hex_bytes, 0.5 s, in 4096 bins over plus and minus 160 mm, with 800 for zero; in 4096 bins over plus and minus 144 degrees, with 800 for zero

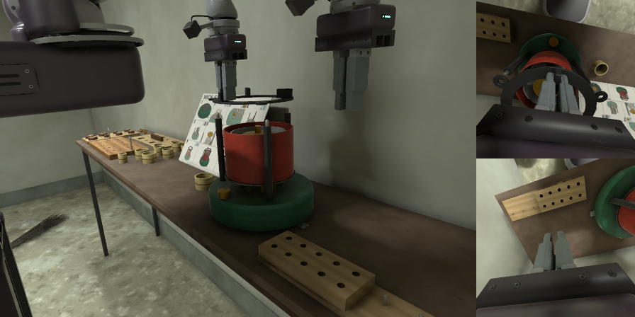R 161 54 449, -1 100 0, -53 -1 85, 9. L -28 51 690, -2 100 0, -60 -1 80, 10. Base. Camera 352, -2 28 96, 100 6 0

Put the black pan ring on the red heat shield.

8008057FF800800800E627F27A68578018047FAFFF800800800
